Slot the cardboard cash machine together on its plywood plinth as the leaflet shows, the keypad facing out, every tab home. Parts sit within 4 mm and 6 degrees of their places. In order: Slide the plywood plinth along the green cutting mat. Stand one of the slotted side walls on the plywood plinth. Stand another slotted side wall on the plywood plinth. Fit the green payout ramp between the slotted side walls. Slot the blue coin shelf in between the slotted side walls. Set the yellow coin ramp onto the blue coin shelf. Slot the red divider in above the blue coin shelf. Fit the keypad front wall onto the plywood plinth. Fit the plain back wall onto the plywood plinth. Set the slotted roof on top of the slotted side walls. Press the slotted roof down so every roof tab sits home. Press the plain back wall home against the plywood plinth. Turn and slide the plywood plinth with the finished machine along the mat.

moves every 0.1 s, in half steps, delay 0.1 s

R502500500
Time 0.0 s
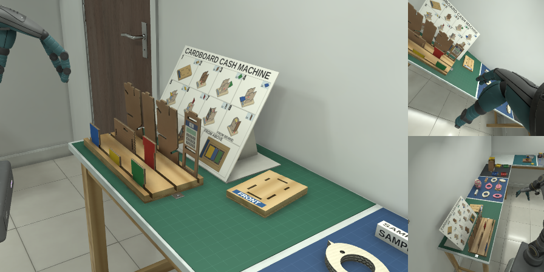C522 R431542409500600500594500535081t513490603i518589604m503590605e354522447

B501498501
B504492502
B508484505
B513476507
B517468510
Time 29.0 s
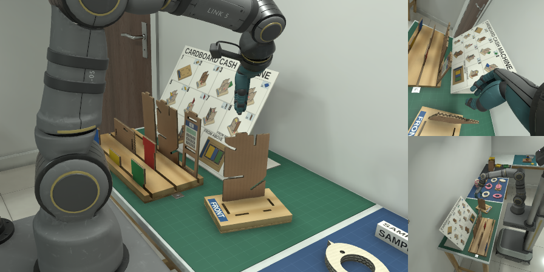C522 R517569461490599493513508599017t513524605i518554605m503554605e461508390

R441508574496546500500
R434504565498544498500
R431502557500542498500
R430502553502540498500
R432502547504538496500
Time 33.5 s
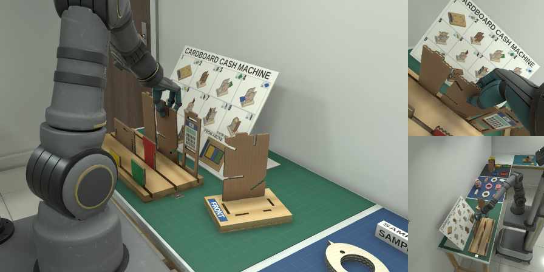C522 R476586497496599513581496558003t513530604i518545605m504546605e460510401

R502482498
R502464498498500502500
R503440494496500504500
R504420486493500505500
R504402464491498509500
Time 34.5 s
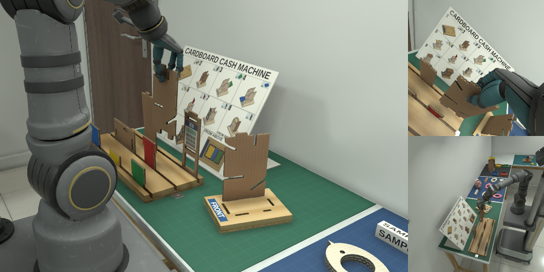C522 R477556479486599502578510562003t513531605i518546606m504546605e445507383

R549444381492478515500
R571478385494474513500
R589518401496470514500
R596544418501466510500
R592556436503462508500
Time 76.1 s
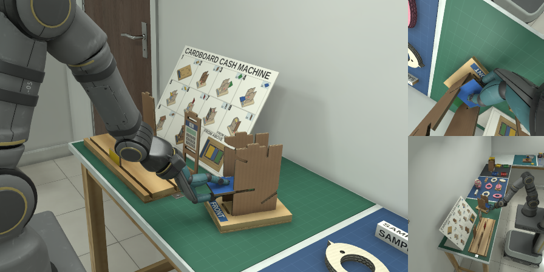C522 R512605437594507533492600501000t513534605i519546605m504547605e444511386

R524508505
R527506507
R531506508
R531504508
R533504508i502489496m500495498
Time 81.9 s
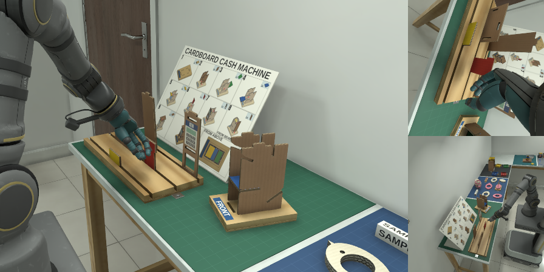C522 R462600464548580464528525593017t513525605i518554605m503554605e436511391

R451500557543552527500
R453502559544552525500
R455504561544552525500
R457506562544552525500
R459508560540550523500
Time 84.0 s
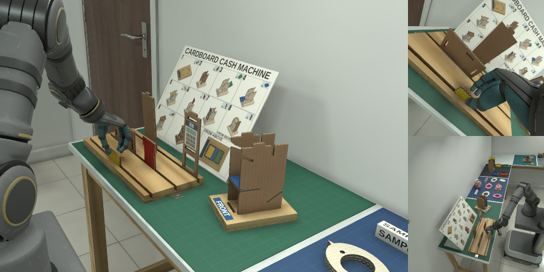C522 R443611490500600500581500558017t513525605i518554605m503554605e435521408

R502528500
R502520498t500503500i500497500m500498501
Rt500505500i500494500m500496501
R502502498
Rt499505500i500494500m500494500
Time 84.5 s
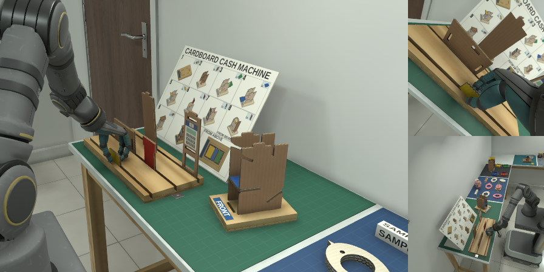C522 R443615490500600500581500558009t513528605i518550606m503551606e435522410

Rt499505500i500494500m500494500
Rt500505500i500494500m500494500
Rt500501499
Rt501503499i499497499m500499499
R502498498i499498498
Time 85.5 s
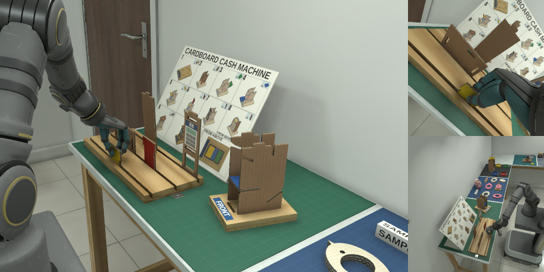C522 R444609488503600497578500563003t513531605i517546605m503546606e435519406

R539448458466454484500
R544450451464450484500
R546454447462448484500
R546456447461446486500
R546458447461446486500
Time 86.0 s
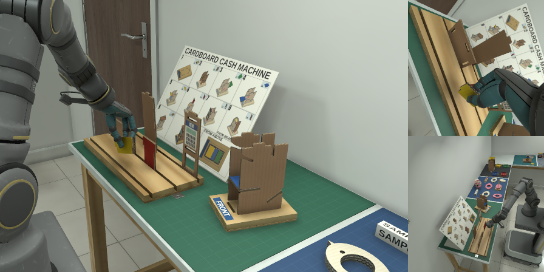C522 R453599478520595475552511585003t513531605i517546605m503546606e437514397

R548460449461446486500
R548464449461444486500
R550466449461444488500
R550468451463444488500
R554470452463444490500
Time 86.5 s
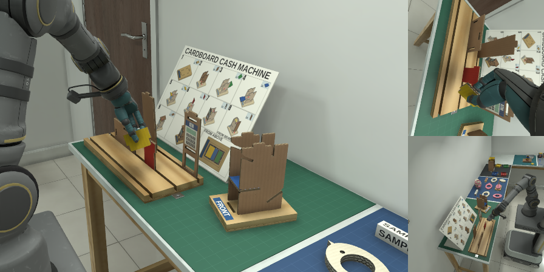C522 R463591467541583463518533593003t513531605i517546605m503546606e438511388

R555474454463442490500
R559478454463442490500
R561482454463440490500
R561486454463440490500
R561488454463438490500
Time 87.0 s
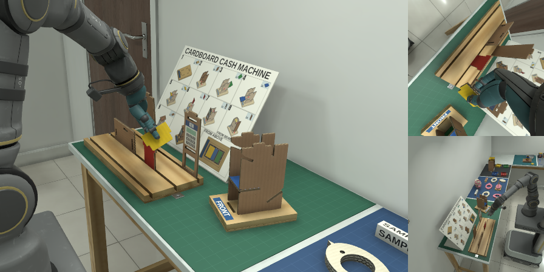C522 R476586458563570465483556581003t513531605i517546605m503546606e437509383

R561488454463438490500
R561488454463438490500
R559488454465438490500
R560490452467436490500
R560492452467436490500
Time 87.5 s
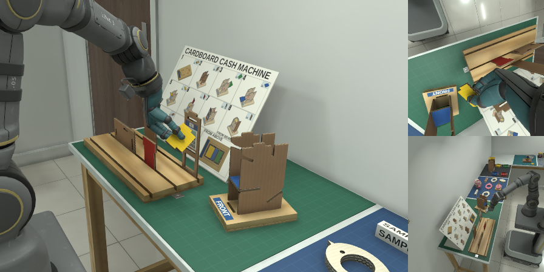C522 R489584449580557482458576550003t513531605i517546605m503546606e436508379

R560492452467436490500
R557492454469436491500
R555492456471438491500
R553492460473442491500
R548494463475446491500
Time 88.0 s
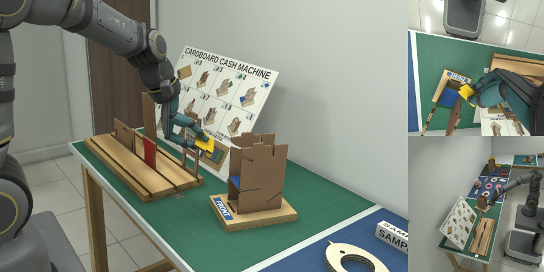C522 R501582440586550508449586510003t513531605i517546605m503546606e434507376

R542496470479454492500
R537498476483462492500
R532502485489472495500
R529504493492482497500
R520504498496490498500
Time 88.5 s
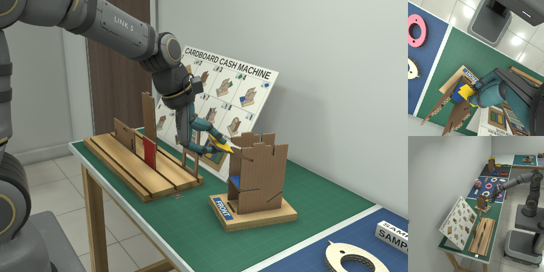C522 R509582436584548526454588487003t513531605i517546605m503546606e434507375

hold
hold
hold
R500502498504498496500
R502504498509498493500
R502504498507498491500
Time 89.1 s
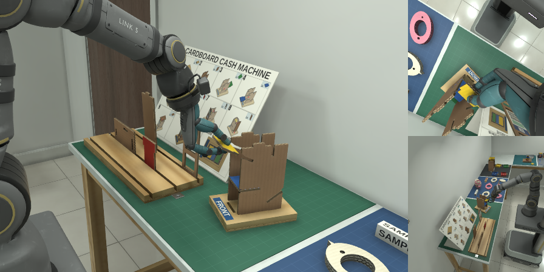C522 R510582436584546528456589486003t513531605i517546605m503546606e434507374

R504502500505498494500
R504502500
R506502501
R508502501
R512504503
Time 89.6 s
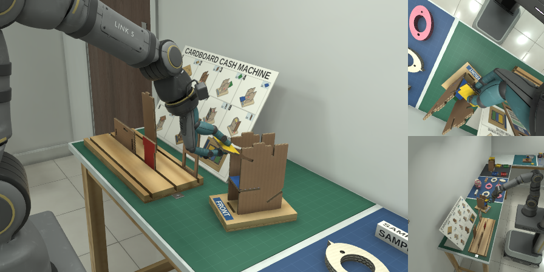C522 R511583436585543530459590488003t513531605i517546605m503546606e434507374

R516506504
R520510504
R520510504
R516506504
R512504503
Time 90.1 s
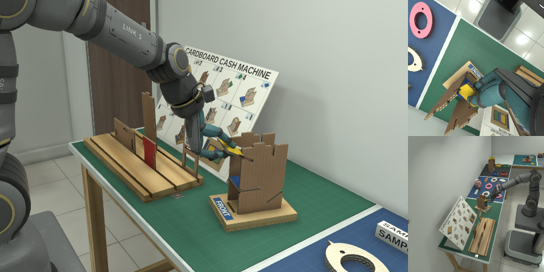C522 R514584437585543530459590488003t513531605i517546605m503546606e437508376

R510504503
R510504503
R510504503
R508504501
hold
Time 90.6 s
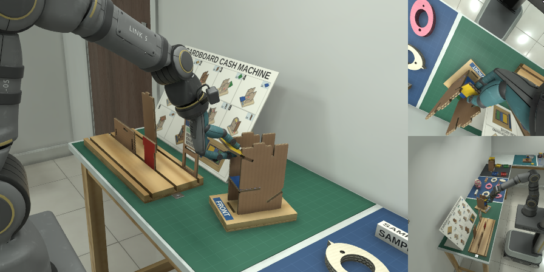C522 R515585438585543530459590488003t513530605i517546605m503546606e439508377

hold
hold
R502504498506502485500t500506498m500499499
R500506498511502471500t500510497i500496499m500498499
R498506500511502471500
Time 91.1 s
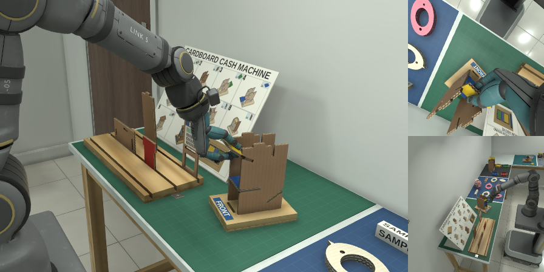C522 R516585438588536530465593491003t512531605i517546605m503546605e438508376

R498504502508500483500i500495499m500498499
R504502502
R508504501
R510504501
R512504501
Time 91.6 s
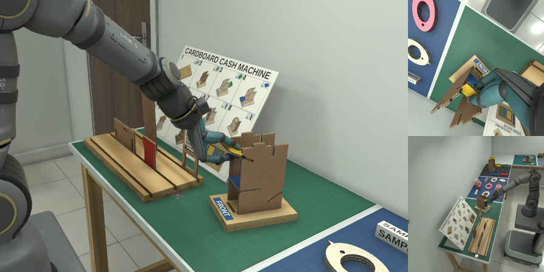C522 R516586438591528531472596494002t512531605i518545606m503546605e437508376

R512504503
R512504503
hold
hold
R504502500
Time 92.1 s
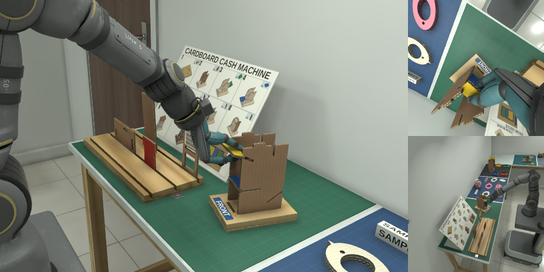C522 R518586439591528531472596494002t512531605i518545606m503546605e438508377

hold
hold
R504500498497500506500t501511496i499494497m501497499
R502498498494500513500t502517493i499490495m501495498
R502498498494500519500t502520492i499489495
R502498500494500519500i499488495m500494497
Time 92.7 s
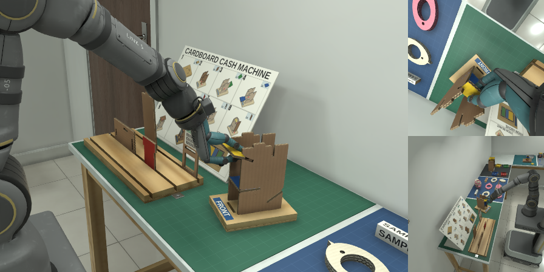C522 R518586438590532530468595492001t512532604i517545605m504546605e439508377

R502498500496500514500
Rt503519492
R500500502498504502500
R500500502496508500500
R500500502494510497500
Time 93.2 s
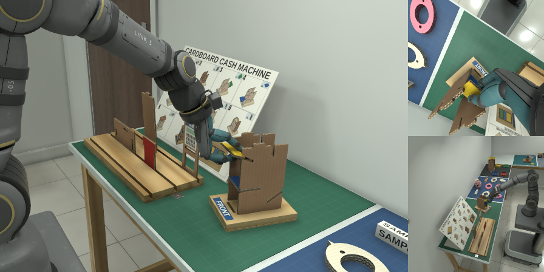C522 R518586438587540529461592490000t512532604i516545605m503546605e441509378

R502500502494510497500
R500500502496510498500
R500500502496508500500
R500500500498506500500
hold
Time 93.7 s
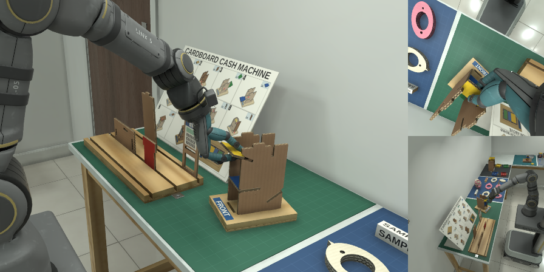C522 R517586439589539521462592489000t512532604i516545605m503546605e442509379

R502500500
hold
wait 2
R502500500500502502500
R506500503495506509500
R509502505492510517500
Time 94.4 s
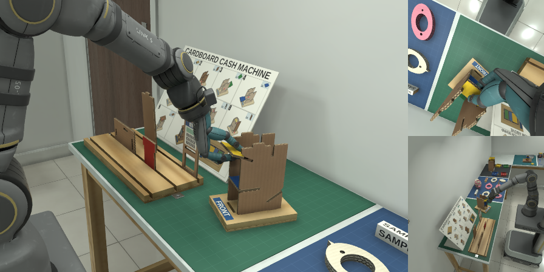C522 R518586439589541519461591489000t512533604i516545605m503546605e443509380

R515506506492510515500
R519512506495506509500m500495499e535514510
R523514507
R525514507
R523514507
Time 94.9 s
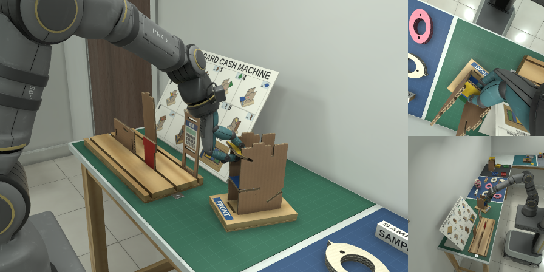C522 R521588440587547514454588488000t512532604i516545605m503546606e449512382

R517510506
R510506503
hold
hold
hold
Rt501519492m501495497
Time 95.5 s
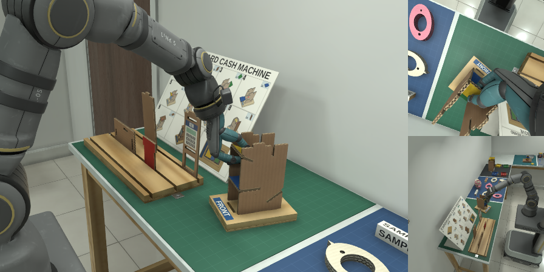C522 R523589441587547514454588488000t511532604i516545605m503545605e451513383

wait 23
Rt503520491
hold
hold
hold
hold
hold
hold
hold
hold
hold
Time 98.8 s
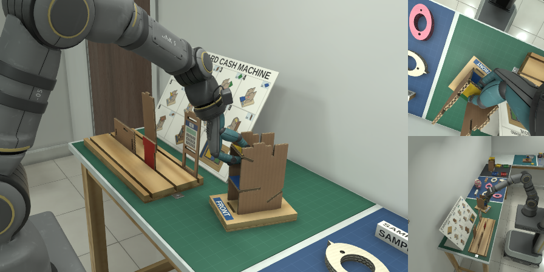C522 R523589441587547514454588488002t512531604i516545605m503546605e451513383

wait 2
R500500500t503515494i500491496m500496498
Rt501505498i500497499m500499499
Rt500499500i500501500m500501500
Ri500501500m500501500
Rt500499500i500502500m500502500
Rt500498500i500503500m500503500
Rt500495500i500507500m500507500
Rt501493500i500507500
Rt501496500i501506500
Ri501503500
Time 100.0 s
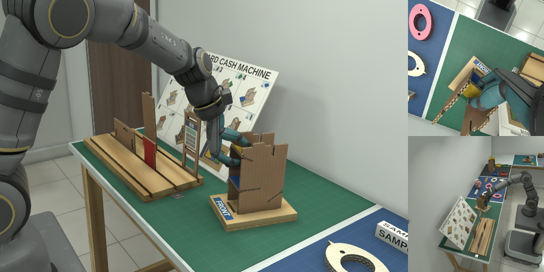C522 R523589441587547514454588488015t512525604i516552605m503553605e451513383

R498498498
R487490494
R469482489502502500500
R451476487506510503500
R441474487512522503500
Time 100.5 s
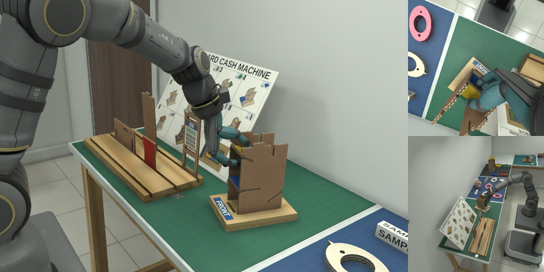C522 R520587440587547513454588489017t512524604i517554605m503554605e447511381

R436478499520538504500
R434484513528552505500
R437494527533560508500
R441504540535562510500
R449510547537562510500
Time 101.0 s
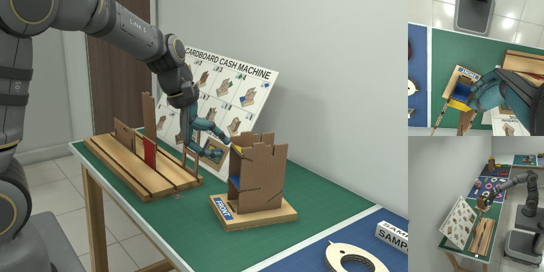C522 R506584441587550494452586519017t512524604i517554605m503554605e441509380

R452512551537562510500
R454512551539562510500
R454512549539562510500
R456512549539562510500
R457510547539562510500
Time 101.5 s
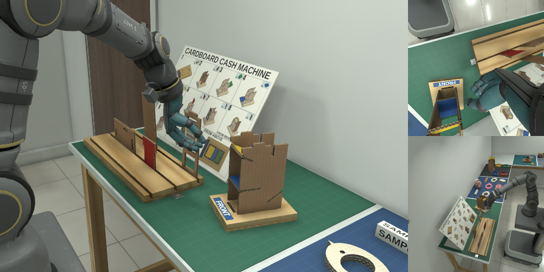C522 R495587451575560472464572560017t512524604i517554605m503554605e442510384

R458510548541560513500
R459510546541560513500
R461510544541560513500
R461510544541560513500
R461508544541560513500
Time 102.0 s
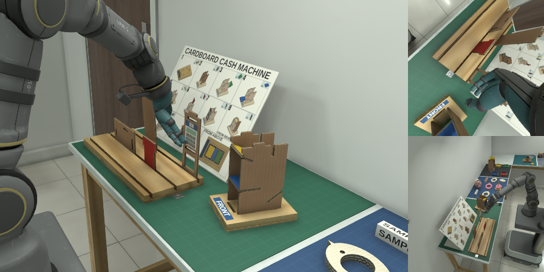C522 R486590460554576463493548587017t512524604i517554605m503554605e442511387

R461508544541560515500
R463506542541560515500
R465506542540560517500
R465504542538560516500
R465502542538560516500
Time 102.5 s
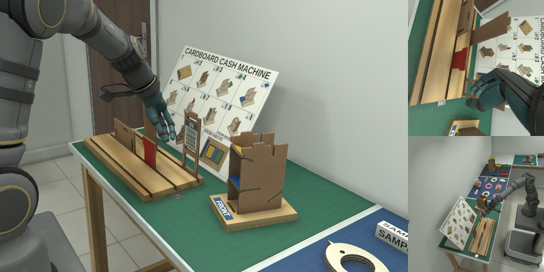C522 R477592470530590469530522593017t512524604i517554605m503554605e440512390

R467500545538560516500
R471498543538560516500
R473496541536558516500
R478496538535554514500
R480500532531546513500
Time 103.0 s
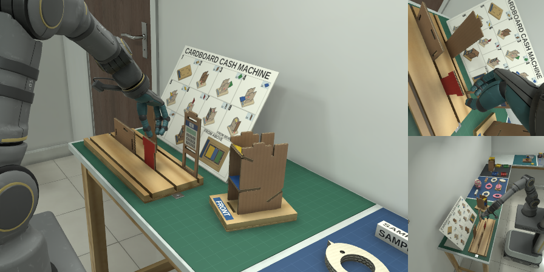C522 R469592480508599486565505575017t512524604i517554605m503554605e438513393

R485504527525538511500
R490510519517526508500
R495516511511518505500
R500514504
hold
